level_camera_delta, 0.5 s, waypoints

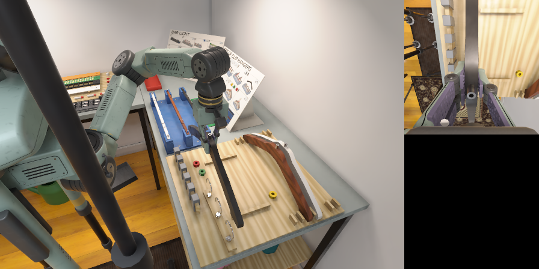R 12 450 506, -1 100 0, 94 1 33, 15. Base. Camera 681, -2 63 77, 100 3 0

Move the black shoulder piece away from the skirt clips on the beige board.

R559589520500500499485 B500500500
